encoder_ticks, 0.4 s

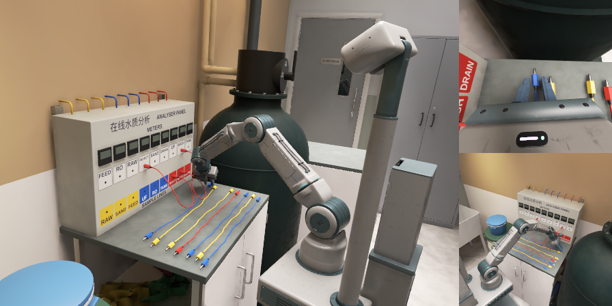R joints 4 46 -1 81 -52 47 99, 712 -176 27, 23 -60 -77, -93 -37 2, 25. Torso joints 446. Base. Camera -225 942 605, 57 -77 -28, -79 -61 7
2089,2577,2041,2966,1459,2585,3169,25,446,0,0,2048

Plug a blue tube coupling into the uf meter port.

2091,2592,2036,2959,1456,2574,3173,25,446,0,0,2048
